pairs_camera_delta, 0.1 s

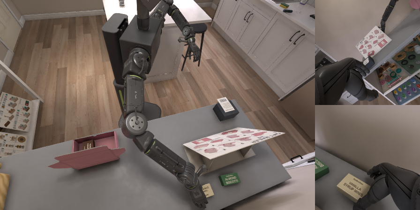R 214 428 691, 30 41 86, 32 81 -49, 77, tips 13 -5 105, 17 84 105, 3 84 106, -11 84 102, -23 84 88. L 269 -352 1085, 8 78 62, -38 -56 74, 47, tips 13 -10 105, 18 -69 105, 3 -69 105, -10 -70 102, -23 -71 92. Base. Camera 1689, 7 -55 -84

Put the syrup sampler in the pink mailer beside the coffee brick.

R: position x=+4 y=+4 z=+0 rotation rx=-0.7 ry=+0.9 rz=+1.3 middle middle_x=+0 middle_y=+0 middle_z=+0 ring ring_x=+0 ring_y=+0 ring_z=+0 little little_x=+0 little_y=+0 little_z=+0 | L: position x=+0 y=+0 z=+0 rotation rx=-0.1 ry=+0.0 rz=+0.0 grip=+1 thumb thumb_x=+0 thumb_y=+0 thumb_z=+0 index index_x=+0 index_y=-1 index_z=+0 middle middle_x=+0 middle_y=+0 middle_z=+0 ring ring_x=+0 ring_y=+0 ring_z=+0 little little_x=+0 little_y=+0 little_z=+0 | base forward=+0 left=+0 turn_left=+0.0
